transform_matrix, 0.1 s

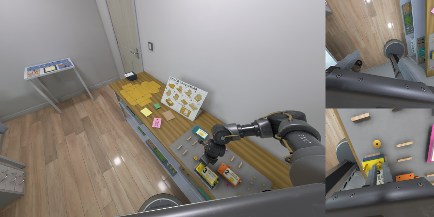R 333 -303 83, 0 0 -100, 55 -84 0, 16. L 349 468 570, 0 0 -100, 0 -100 0, 110. Base. Head -7 46. Camera 130 -10 819, 69 -9 -72, -12 -99 0
right matrix: 0.836 0.549 -0.003 0.333 0.549 -0.836 0.000 -0.303 -0.003 -0.002 -1.000 0.083; gripper: 0.016
left matrix: 1.000 0.000 0.000 0.349 0.000 -1.000 -0.001 0.468 0.000 0.001 -1.000 0.570; gripper: 0.110
base: 0.000 0.000 0.000
head: -0.124 0.802

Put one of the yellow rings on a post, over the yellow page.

right matrix: 0.836 0.549 -0.003 0.333 0.549 -0.836 0.001 -0.302 -0.002 -0.002 -1.000 0.077; gripper: 0.010
